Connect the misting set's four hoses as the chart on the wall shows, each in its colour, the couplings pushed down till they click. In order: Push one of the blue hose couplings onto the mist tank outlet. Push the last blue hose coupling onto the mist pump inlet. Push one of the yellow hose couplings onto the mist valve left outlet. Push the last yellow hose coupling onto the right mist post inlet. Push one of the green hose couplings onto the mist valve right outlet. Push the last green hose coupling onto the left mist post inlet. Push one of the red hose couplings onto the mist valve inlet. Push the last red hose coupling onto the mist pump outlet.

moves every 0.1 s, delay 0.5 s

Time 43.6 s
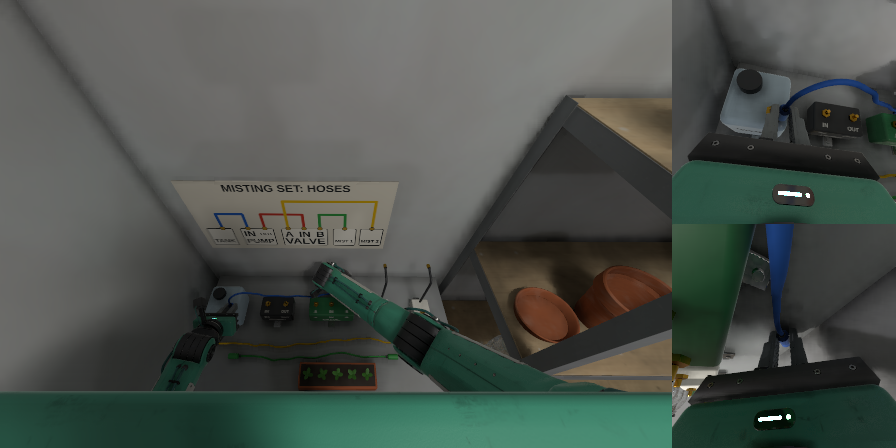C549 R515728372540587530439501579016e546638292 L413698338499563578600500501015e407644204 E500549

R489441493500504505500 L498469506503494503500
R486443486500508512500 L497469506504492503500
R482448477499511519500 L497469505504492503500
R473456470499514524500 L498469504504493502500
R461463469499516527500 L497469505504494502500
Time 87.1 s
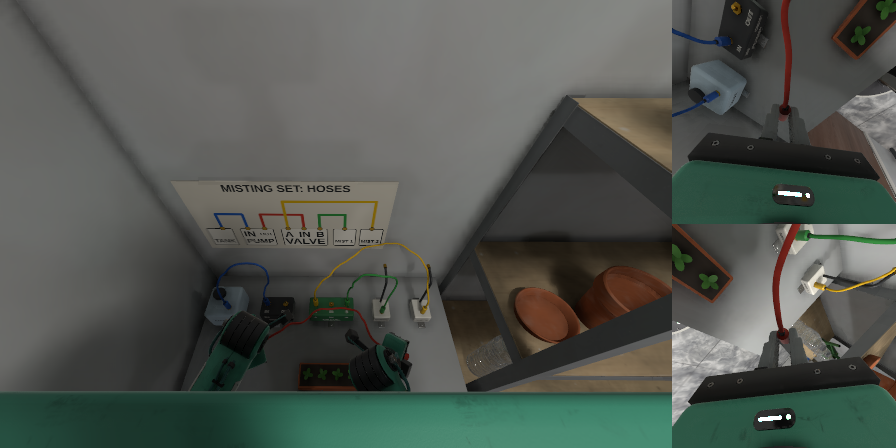C549 R542679298544583534539448576015e562647199 L445681305483597517542523412015e416650214 E500549

R465515553507501529500e511510540 L509522547513489478500
R483529552505501530500 L507540526512489478500
R491541539503502531500 L506545496512489479500
R492548525502503530500 L505541475511489480500
R494545511501503523500 L503535474509491485500
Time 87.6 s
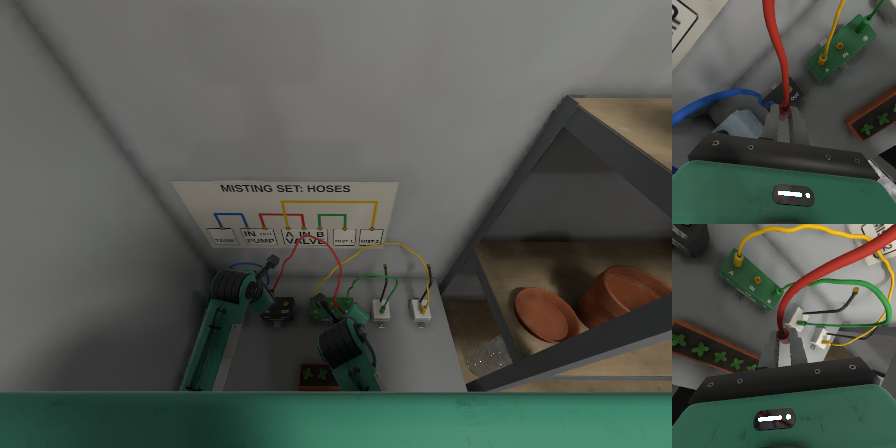C549 R510675322512583554565452559015e548650213 L451675341514591540567521428015e429654232 E500549

R498539503500502516500 L502532484506494490500e502497480
R500528501500501508500 L500525495e500499495
R501518500 L500517498
R501508499 L501507499500500500500
hold
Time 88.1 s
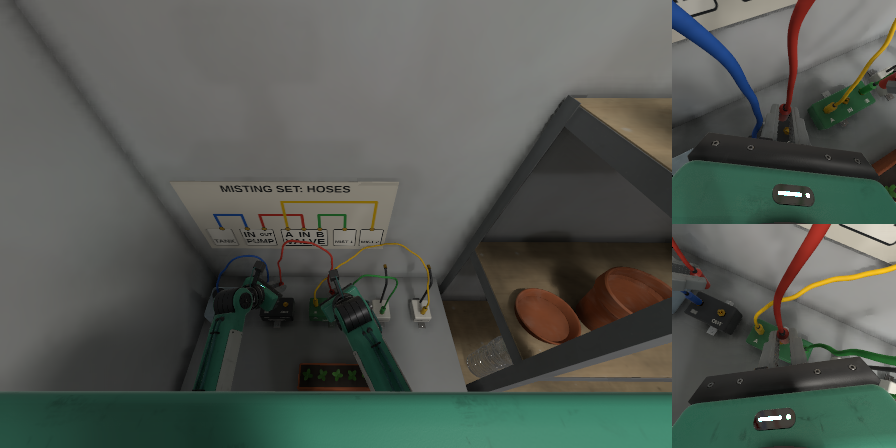C549 R498691344473574561584488553015e553654227 L454692350536570562584505446015e436654222 E500549

hold
L500499498
hold
hold
R501500500
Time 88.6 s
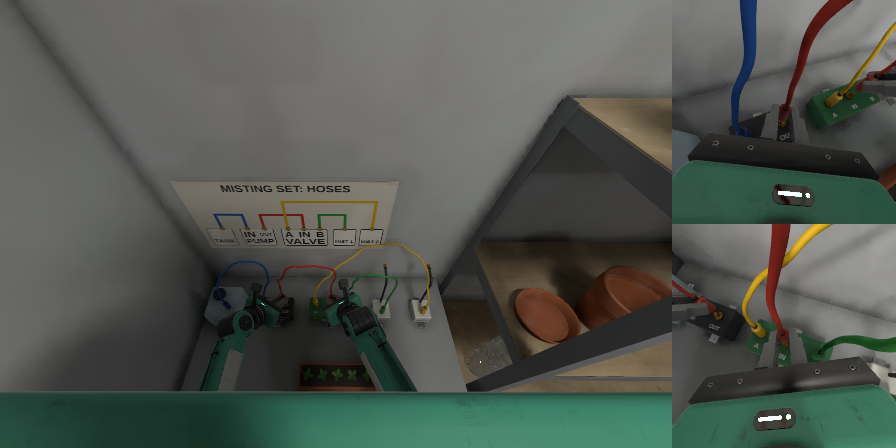C549 R498704346463570562586500551015e557654228 L454704347538563568587500451015e436653217 E500549

hold
hold
hold
hold
hold
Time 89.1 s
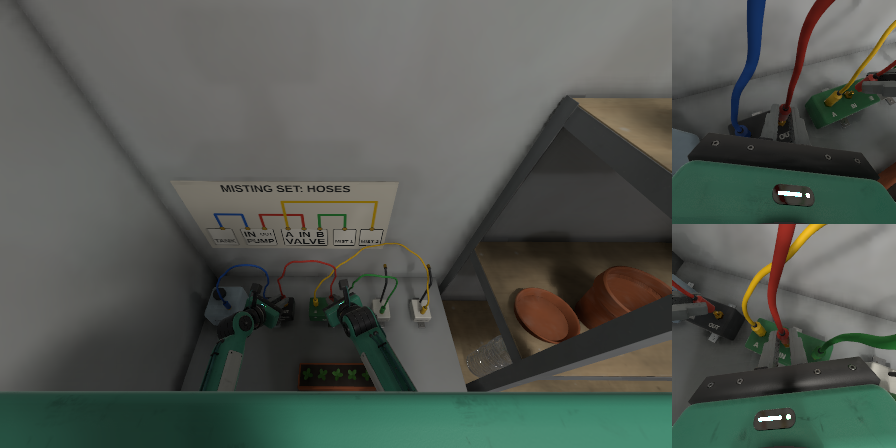C549 R498704346464570562586500551015e557654229 L454704347538563568587500451015e436653218 E500549

hold
hold
R500501499 L501500499
R500503499 L501502498
R500505500 L501503498
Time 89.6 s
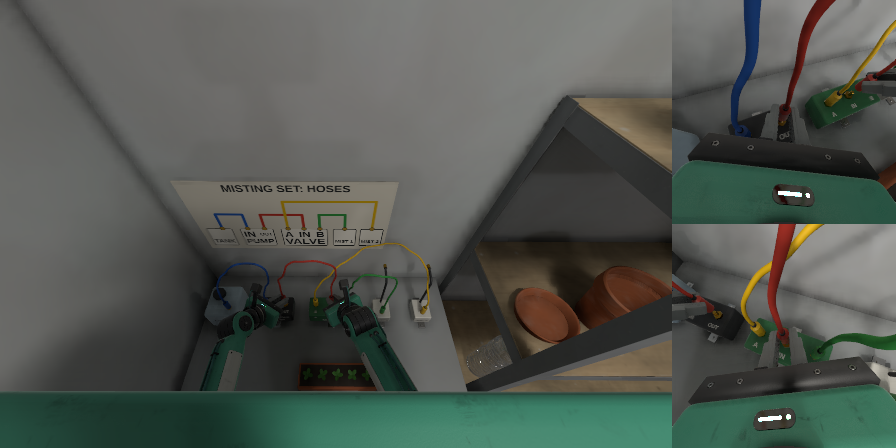C549 R498704346464570562586500551015e557654229 L454704347538563568587500451015e436653218 E500549

R500506500 L500503498
R500507499 L500504499
R500507499 L501505499
R500506499 L501506499
R500507499 L500506499
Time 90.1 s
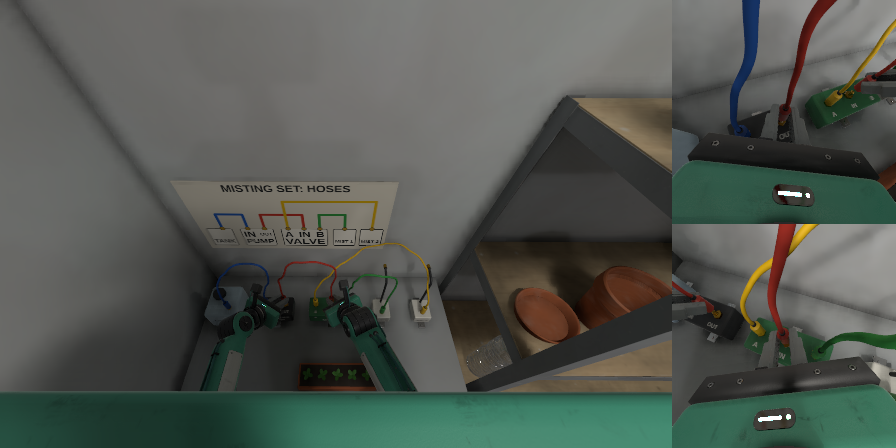C549 R498705346464570562586500551015e557654229 L454704347538563568587500451015e436653218 E500549

R500510499 L501509499
R500512500 L501511500
R499513500 L501513500
R499516500 L501515500
hold
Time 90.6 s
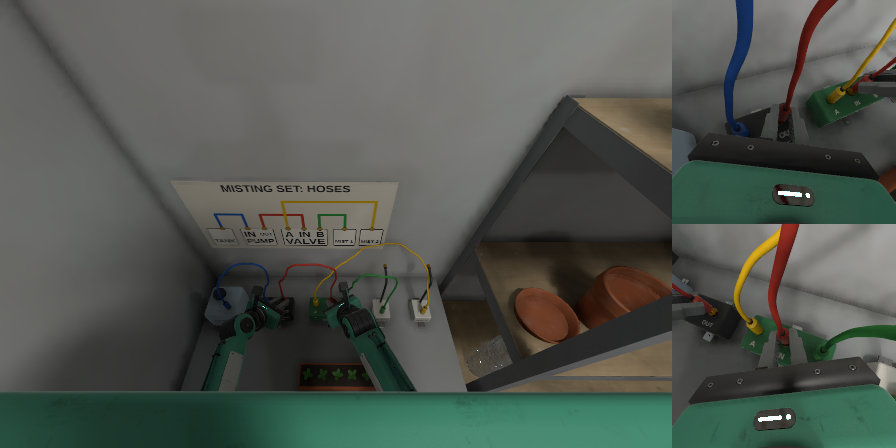C549 R498708346464570562586500551015e557654230 L454707347538563568587500451015e436653218 E500549

hold
R499508499 L501507499
R500504499 L501503499
R500501499 L501500499
R500499499 L501498499
